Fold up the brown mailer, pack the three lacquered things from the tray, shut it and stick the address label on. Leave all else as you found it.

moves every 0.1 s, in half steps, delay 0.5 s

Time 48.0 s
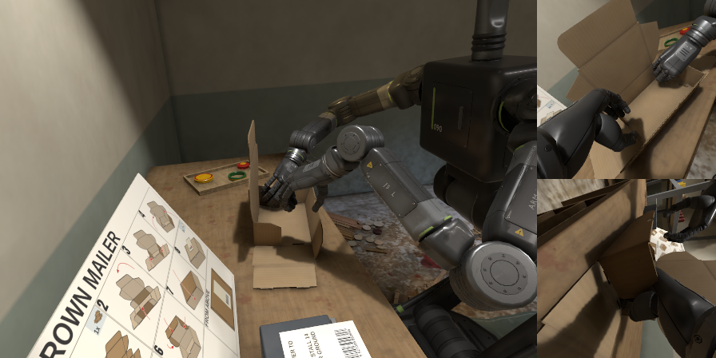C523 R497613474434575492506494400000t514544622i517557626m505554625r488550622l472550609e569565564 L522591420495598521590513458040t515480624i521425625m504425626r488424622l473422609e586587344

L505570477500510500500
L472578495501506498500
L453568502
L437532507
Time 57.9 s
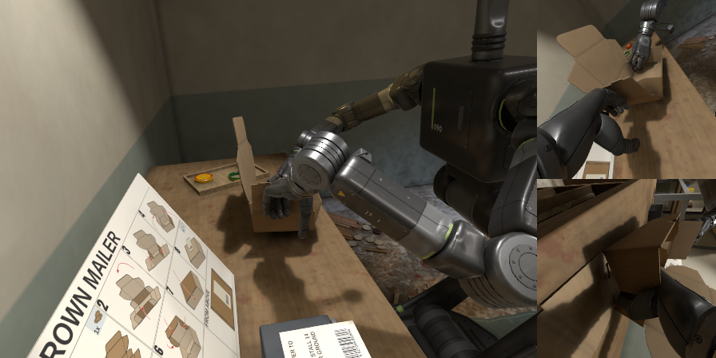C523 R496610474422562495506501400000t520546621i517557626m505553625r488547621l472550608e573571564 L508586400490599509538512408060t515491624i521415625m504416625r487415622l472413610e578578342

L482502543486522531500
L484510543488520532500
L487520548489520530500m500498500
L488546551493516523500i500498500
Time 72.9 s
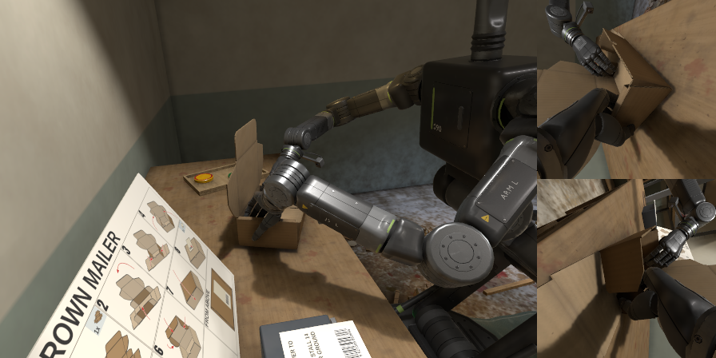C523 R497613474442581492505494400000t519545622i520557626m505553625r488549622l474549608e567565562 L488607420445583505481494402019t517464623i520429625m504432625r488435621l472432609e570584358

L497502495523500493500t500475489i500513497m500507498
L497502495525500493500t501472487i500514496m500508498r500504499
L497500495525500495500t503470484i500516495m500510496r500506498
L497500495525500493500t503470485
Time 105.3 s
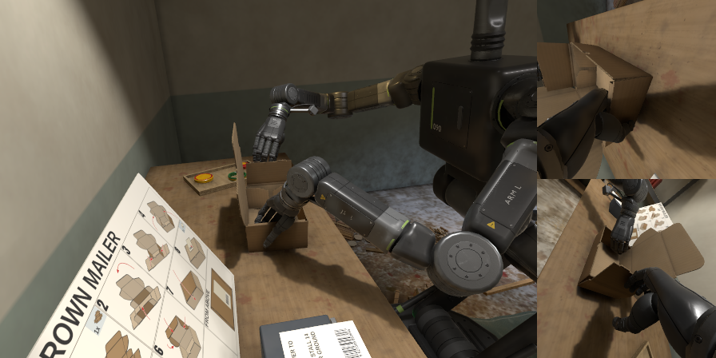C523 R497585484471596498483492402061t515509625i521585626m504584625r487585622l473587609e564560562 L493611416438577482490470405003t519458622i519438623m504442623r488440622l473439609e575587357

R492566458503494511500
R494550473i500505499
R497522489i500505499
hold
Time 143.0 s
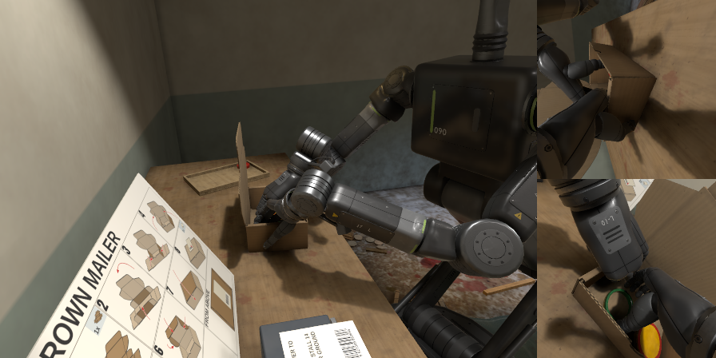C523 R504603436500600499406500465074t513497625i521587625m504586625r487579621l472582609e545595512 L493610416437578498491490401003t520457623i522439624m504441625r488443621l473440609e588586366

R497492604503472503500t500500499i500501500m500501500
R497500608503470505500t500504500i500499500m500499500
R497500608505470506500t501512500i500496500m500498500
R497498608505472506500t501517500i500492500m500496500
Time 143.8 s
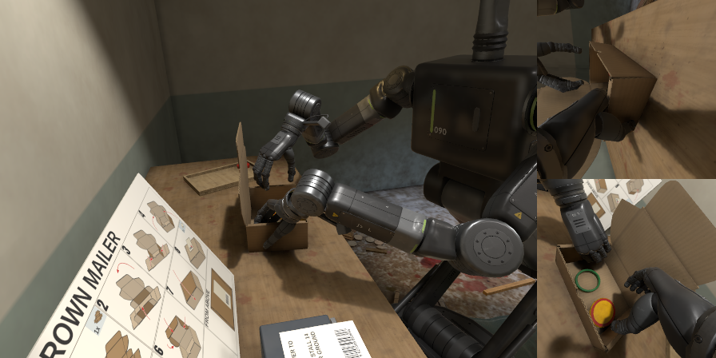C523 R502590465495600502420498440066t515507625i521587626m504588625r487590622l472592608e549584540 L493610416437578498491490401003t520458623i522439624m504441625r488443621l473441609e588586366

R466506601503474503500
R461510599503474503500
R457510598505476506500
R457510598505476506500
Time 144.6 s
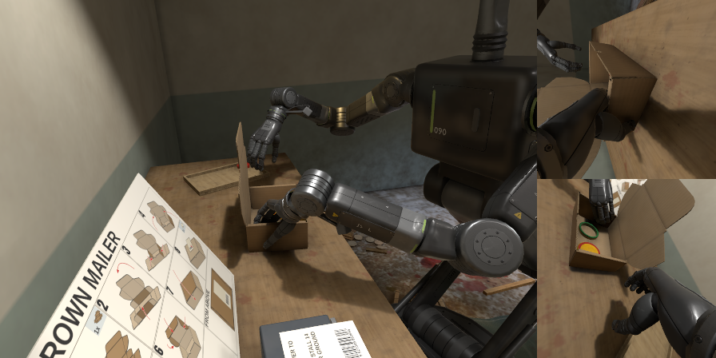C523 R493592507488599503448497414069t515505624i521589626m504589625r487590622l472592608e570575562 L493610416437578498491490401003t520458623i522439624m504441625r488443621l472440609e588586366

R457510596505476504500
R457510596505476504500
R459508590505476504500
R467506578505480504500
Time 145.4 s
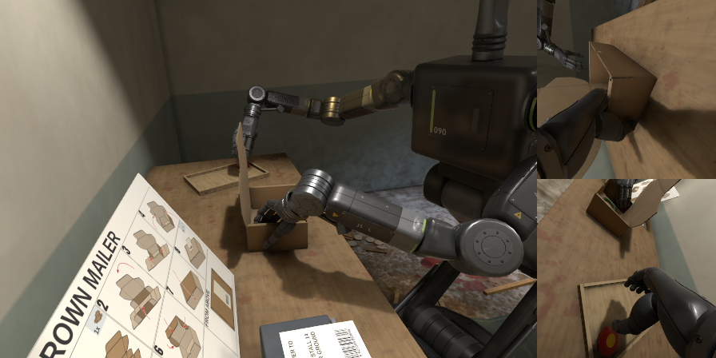C523 R474596547482598502481499402069t515505624i521589626m504589625r487590622l472592608e558563562 L493610416437578498491490401003t520458623i522439624m504441625r488443621l472440609e588586366

Lt500474486r500504498l500501500
hold
hold
R502516501499502502500
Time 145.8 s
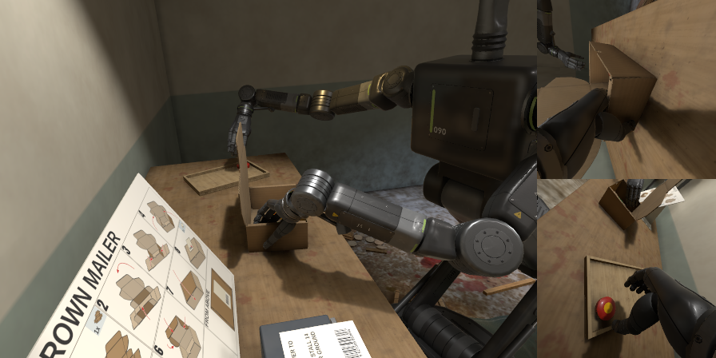C523 R469598558480598502490500401069t515505624i521589626m504589625r487590622l472592608e549557558 L493610416437578498491490401003t520458623i522439624m504441625r488443621l472440609e588586366

R502538501499506502500
R504554501500506500500
R502552501
R503544499500502500500
R503534497
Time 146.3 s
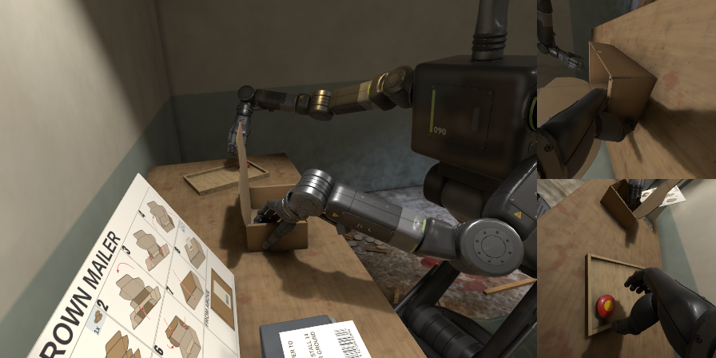C523 R469599558480598502489500401069t515505624i521589626m504589625r487590622l472592608e550558558 L493610416437578498491490401003t520458623i522439624m504441624r488443621l472441609e588586366

R503520499
hold
hold
Rt500502500i500499500m500498500r500499500l500497501
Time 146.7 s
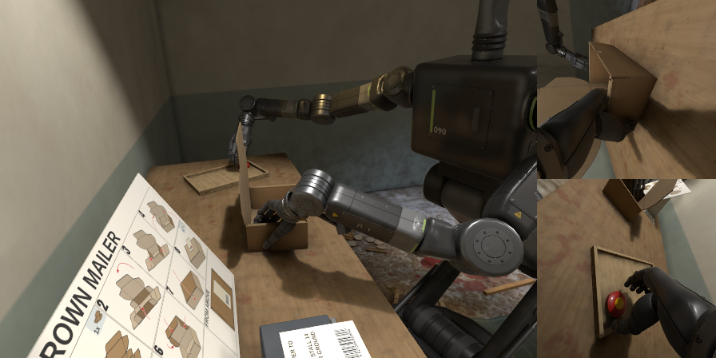C523 R469610558480598503486500401069t515505624i521589626m504589625r487590622l472592608e550562557 L493610416437578498491490401003t520458623i522439624m504441624r488443621l472441609e588586366

Rt500506500i500496500m500495500r500496500l500493501
hold
Rt500505500m500495500r500496500l500496500
Rt500504500i500495500m500495500r500496500l500496500
Rt500504500m500495500r500495500l500496500
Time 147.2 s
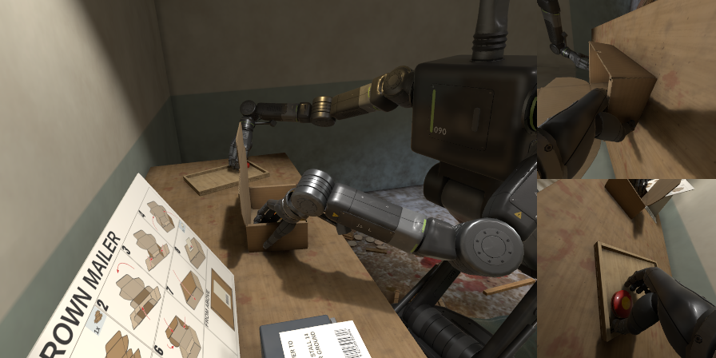C523 R469612558480598502486499401067t515506624i521589626m504587625r487589622l473590609e550563556 L493610416437578498491490401003t520458623i522439624m504441624r488443621l472441609e588586366

Rt500504500i500495500m500495500r500495500l500496500
Rt500504500i500495500m500495500r500495500l500496500
Rt500504500i500495500m500495500r500495500l500496500
Rt500499500i500495500m500499500r500495499l500496500
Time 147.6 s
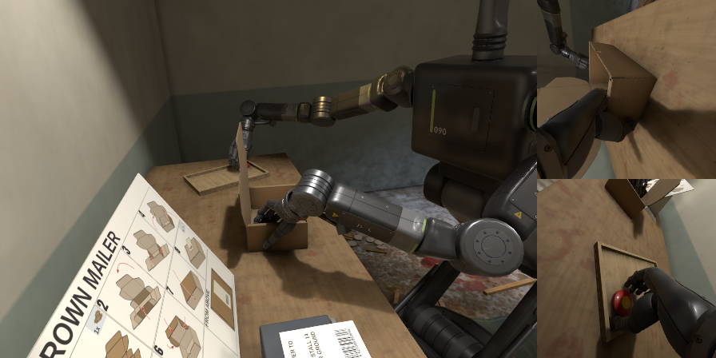C523 R469612558480598502486499401057t515513624i521587625m504581625r487584622l473582609e550563556 L493610416437578498491490401003t520458623i522439624m504441624r488443621l472441609e588586366

Ri500495500r500494499l500496500
Ri500495500r500495500l500496500
Ri500495500r500495500l500496500
Ri500495500r500495500l500496500
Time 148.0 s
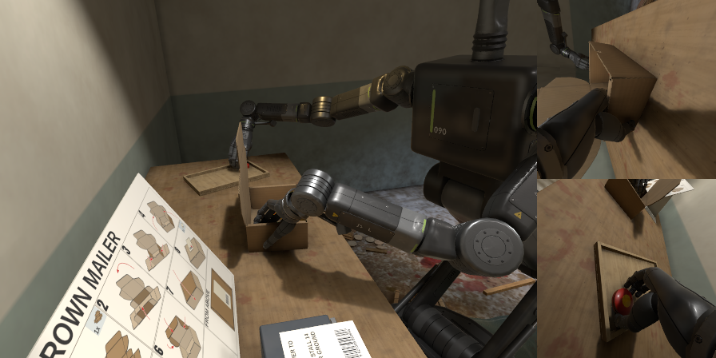C523 R469612558480598502486499401051t515515624i521585625m504576626r487578622l473577609e550563556 L493610416437578498491490401003t520458623i522439624m504441624r488443621l472441609e588586366

Ri501495500r500495500l500496500 Lt499474487i498519492l500499500
Rr500495500l500495500
Ri500495500r500495500l500495500
Ri500495500r500495500l500495500
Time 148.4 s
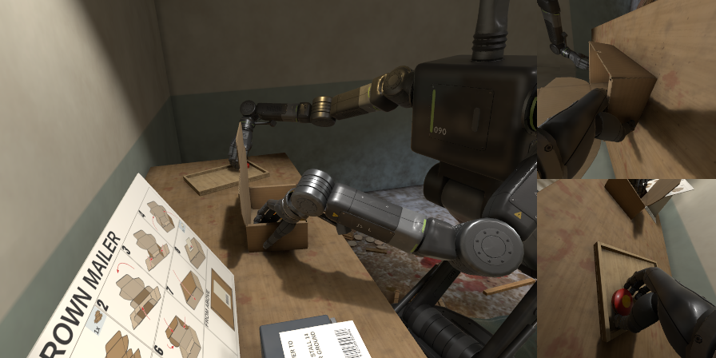C523 R469612558480598502486499401051t515514624i520583625m504576626r487571622l473572609e550563556 L493610416437578498491490401003t520458623i522439624m504441624r488443621l472441609e588586366

Rr500495500l500495500
Ri500495500r500495500l500495500
Rr500495500l500494500
Ri500495500r500495500l500494500
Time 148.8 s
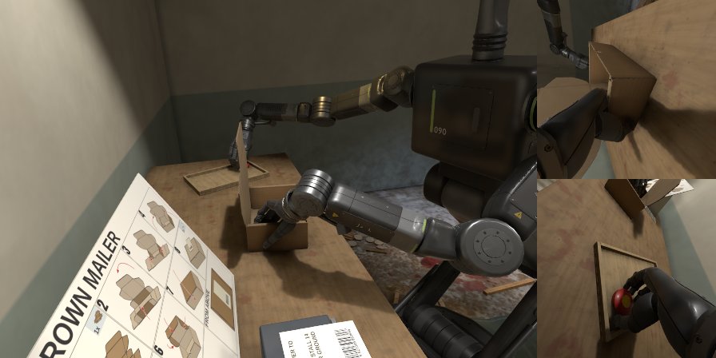C523 R469612558480598502486499401050t515514624i521581625m504576626r487565621l473567609e550563556 L493610416437578498491490401003t519458623i521439624m504441624r488443621l473440609e588586366

Rr500495500l500494500
Ri500495500r500495500l500495500
Ri500495500r500495500
Rt500506500i500498500m500499500r500510500l499509500
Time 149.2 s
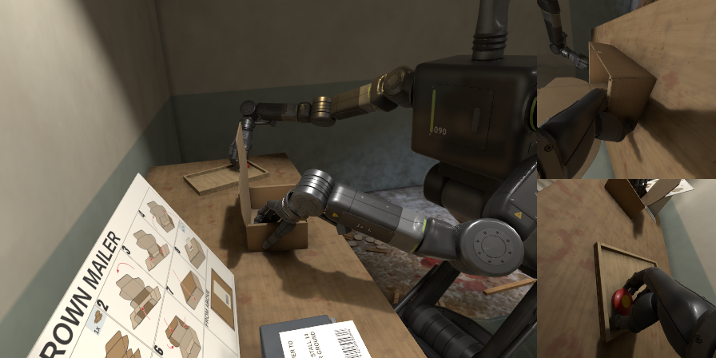C523 R469612558480598502486499401049t515513624i521578625m504576626r487558622l473559610e550563556 L493610416437578498491490401003t519458623i521439624m504441624r488443621l473440609e588586366

Rt500513499i500495499m500497499r501519500l500520500
Rt501519498i500492499m500495499r501516500
R503500499t501519497i500489499
R503482499t501519496i500487498m501493498r500501499l500501499
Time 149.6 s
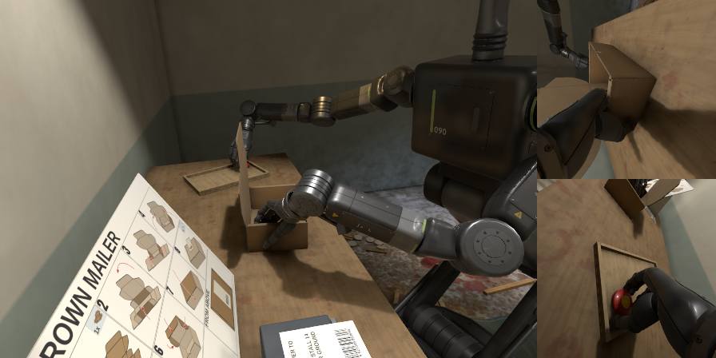C523 R469612558480598502486499401049t515513624i520577626m504576626r487553622l473553610e550563556 L493610416437578498491490401003t519458623i521439624m504441624r488443621l473440609e588586366

R503458499i500486498r500499500
R501438498
R503434499r500499500l500499500
R503452499
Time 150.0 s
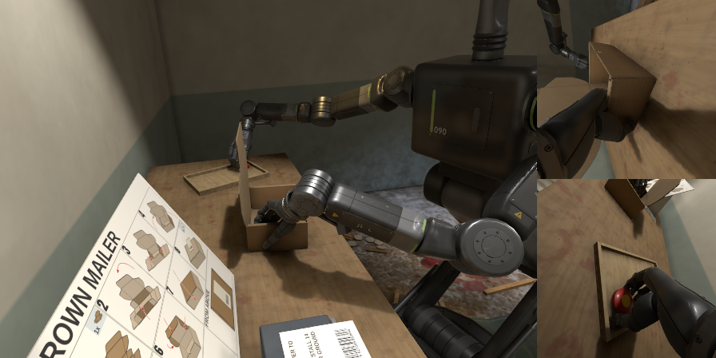C523 R469612558480598502486499401045t515517625i520578626m504576625r488570622l473573610e550563556 L493610416437578498491490401003t519458623i521439624m504441624r488443621l473440609e588586366

hold
hold
hold
R513476479500508500500
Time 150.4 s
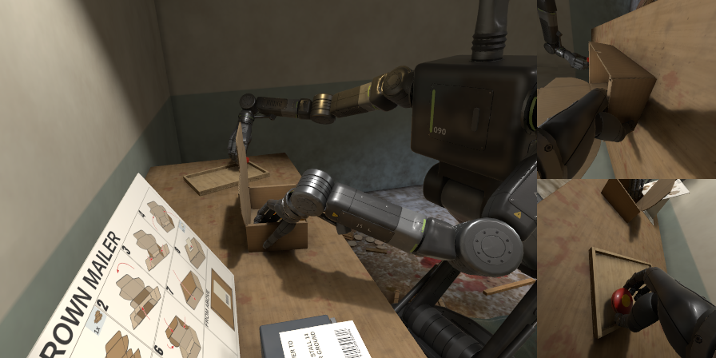C523 R469602559480598503486500401045t515517624i521577626m504575625r488569622l473571609e551559558 L493610416437578498491490401003t519458623i521439624m504441624r488443621l473440609e588586366

R523458455499516502500
R532462437499520502500e563508539
R534482433499520502500e554530521
R535492429497522501500
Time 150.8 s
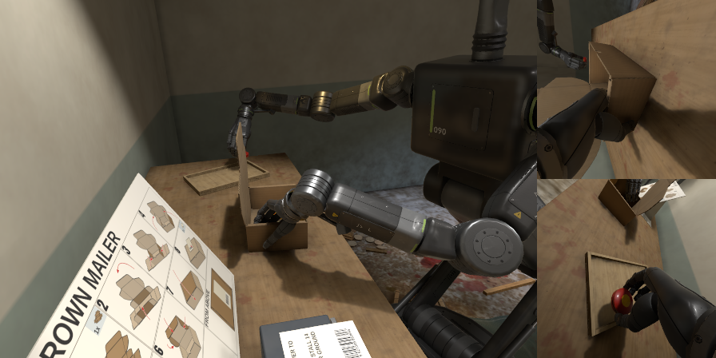C523 R469600558480598503486500401045t515517624i521577626m504575625r488569622l473571609e551559558 L493610416437578498491490401003t519458623i521439624m504441624r488443621l473440609e588586366

R537492422497526503500t502519497m500493499
R543490411497530503500
R546490406499532504500
R544490405499532502500
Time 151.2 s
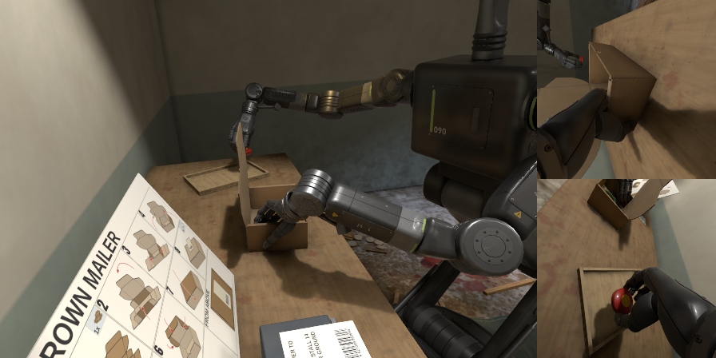C523 R474594548479598505474500403045t515517624i521577626m504575625r488569622l473571609e562561565 L493610416437578498491490401003t519458623i521439624m504441624r488443621l473440609e588586366

R544490407497532501500
R544490405497532503500
R543490404497532503500
R543492402497532501500
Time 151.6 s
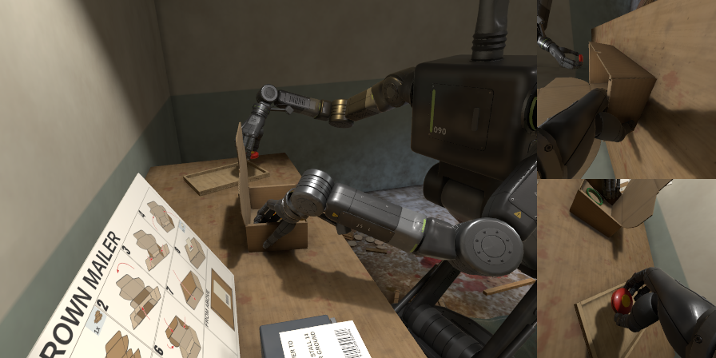C523 R484593529478597509452498412044t515517625i521577626m504575626r488569622l473571609e572570566 L493610416437578498491490401003t519458623i521439624m504441624r488443621l473440609e588586366

R543490404497530501500
R542490406497530503500
R534492406497532503500e440492477
R524494409496532501500
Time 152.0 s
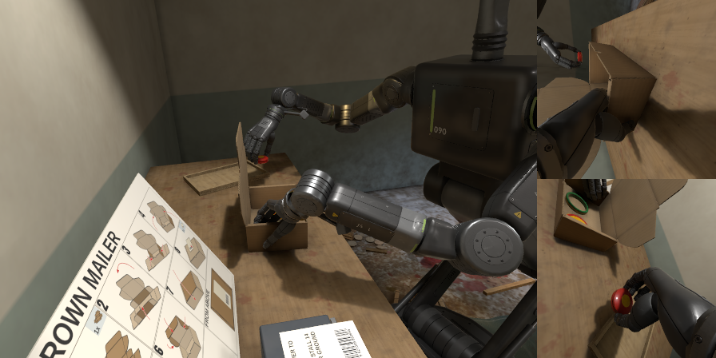C523 R491591512479597513436496423044t515517625i521577626m504575626r488569622l473571609e575573565 L493610416437578498491490401003t519458623i521439624m504441624r488443621l473440609e588586367

R510496413496534501500
R501498416496532501500
R493498410497534501500
R488496404497536501500
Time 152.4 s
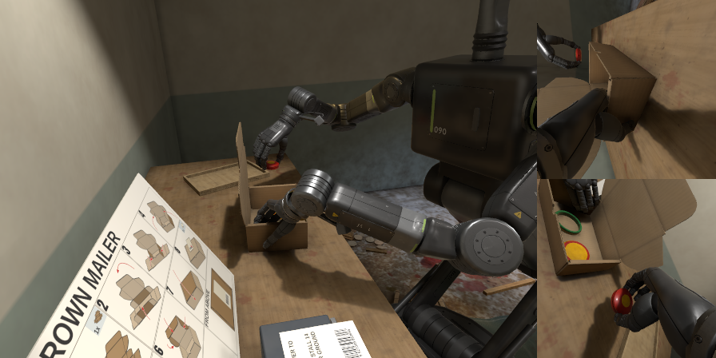C523 R499590493480597516421494439044t515517625i521577626m504575626r488569622l473571609e567571563 L493610416437578498491490401003t519458623i521439624m504441624r488443621l473440609e588586367

R488496406497536501500
R490496419497532501500
R491498428497528501500e454494414
R489504434498524499500e440446452
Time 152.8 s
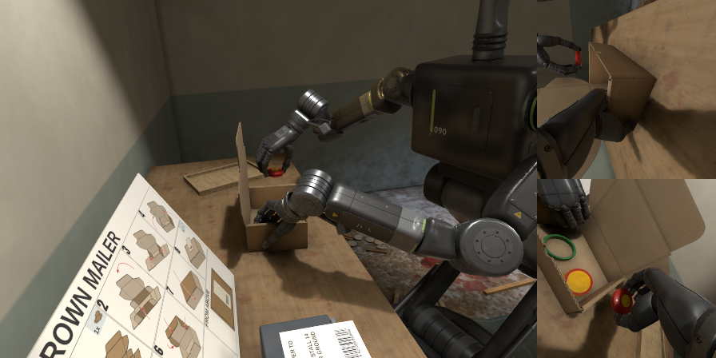C523 R500590473484597518407491463044t515517625i521577626m504575626r488569622l473571609e550580544 L493610416437578498491490401003t519458623i521439624m504441624r488443621l473440609e588586367

R487518435498524493500e438424464
R486536450497522489500e458444468
R490558472498512485500e488486484
R496572492500504487500
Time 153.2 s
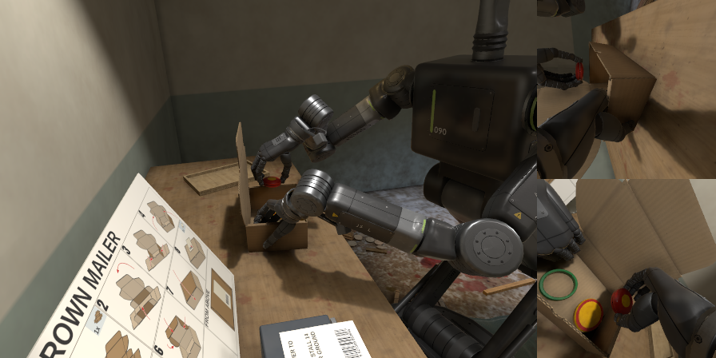C523 R498589459487597520402491483044t515517625i521577626m504575626r488569622l473571609e538585520 L493610416437578498491490401003t519458623i521439624m504441624r488443621l473440609e588586367

R498574499
R500566500
R500554500
R500538500
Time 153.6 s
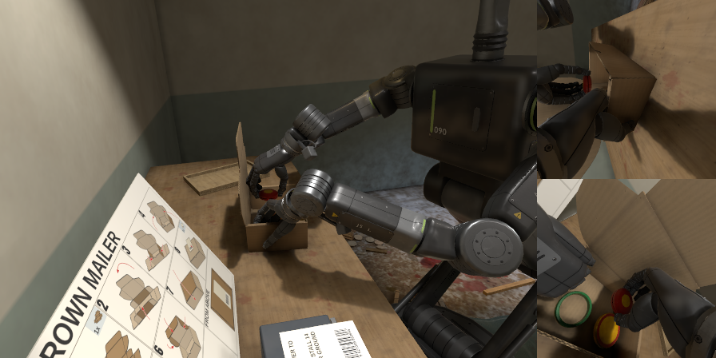C523 R495597448496598520400497497044t515517625i521577626m504575626r488569622l473571609e529574514 L493610416437578498491490401003t519458623i521439624m504441624r488443621l473440609e588586367

hold
R503504499
hold
R503500499501500498500t502520496i500489498
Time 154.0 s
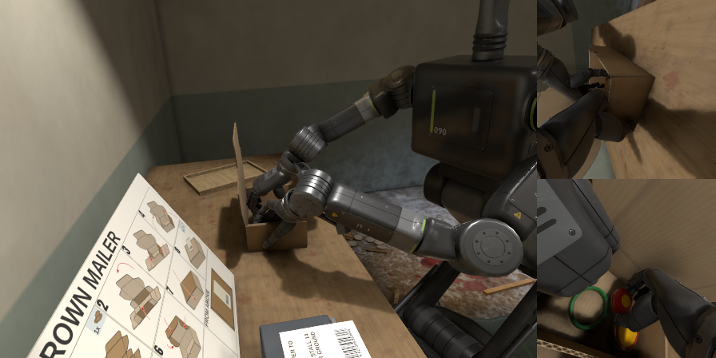C523 R495611449499598520400500497044t515517625i521577626m504575626r488569622l473571609e533580516 L493610416437578498491490401003t519457623i521439624m504441624r488444621l473440609e588586367

R503498499500500500500
hold
Ri500488498
hold
hold
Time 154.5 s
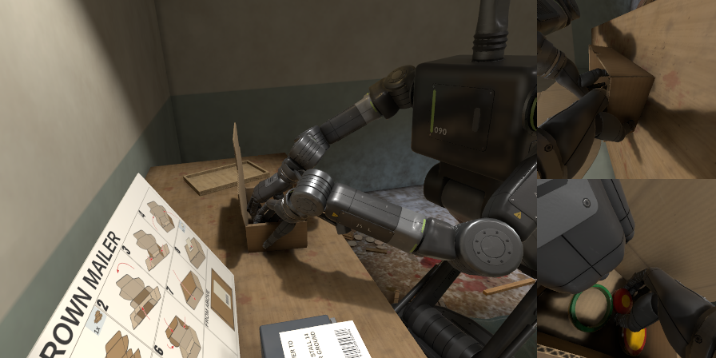C523 R495613449499598520400499497044t516516625i521577626m504574626r488569622l473571609e534581516 L493610416437578498491490401003t519457623i521439624m504441624r488444621l473440609e588586367

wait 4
Rt500510498i500494499m500497499
Rt499500500i500499500m500499500
Rt500499500i500501500m500501500r500501500l500501500
Rt500499500i500502500m500502500r500502500l500502500
Rt501499500i500503500m500503500r500503500l500503500
Rt500498500i500504500m500504500r500504500l500504500
Rt500496500i500508500m500509500r500510500l500510500
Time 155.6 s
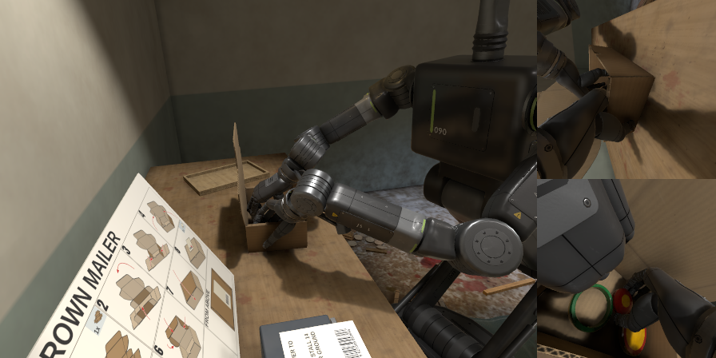C523 R495613449498598520400499497046t516515624i521577625m504575626r488569622l473571609e534581516 L493610416437578498491490401003t519457623i521439624m504441624r488444621l473440609e588586367

Ri500508500m500509499r500511500
Rt499499500i500507500m500508499 Li499519492m501507497r501502499l500501500
Rl500504500
R502484501501500498500
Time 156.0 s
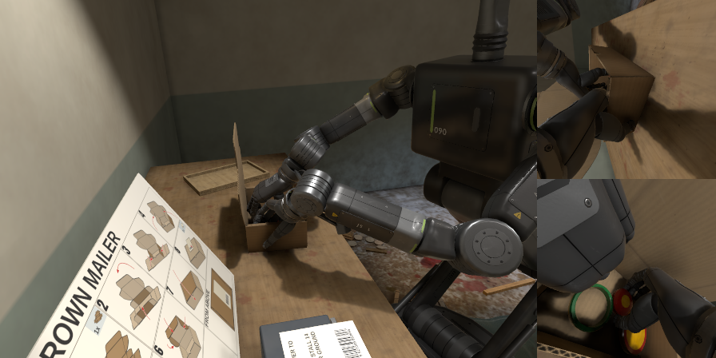C523 R495613448499598520400499497049t516513624i521579625m504576626r488572622l473573609e534581516 L493610416437578498491490401003t519457623i521439624m504441624r488444621l473440609e588586367

R502458501i501500500
R506438500i500497500m500501500
R511432499i500495500 Lt499474486i500518492m500506497r500501500l500499500
R515424500499498510500t500506500m500495500r500494500l499494500
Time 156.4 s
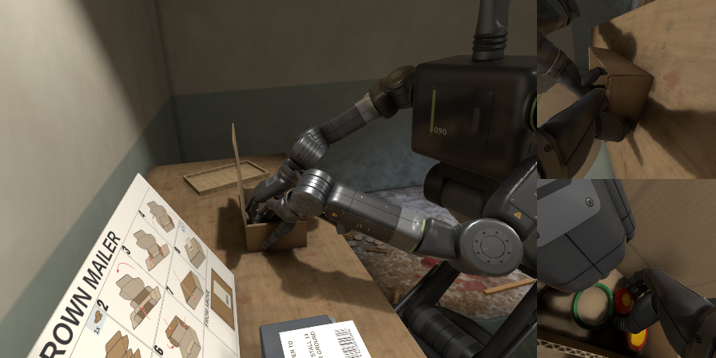C523 R495613448499598520400499497060t515510625i521587625m504584625r488583622l473582609e534581516 L493610416437578497492490401002t519457623i520439624m505441624r489444620l473441609e588586367

R518412502495498528500t500511500i500492500m500488500r500489500l499489500
R515402505486494539500t500511500i500488500m500488500r500488500l500488500e492470525 Li502517494l500501500
R508398509477486539500t500509500i500488500m500489500r500495500l500495500e496468545
R500394515473482533500t500502499i500499500m500499500r500498500e502468559
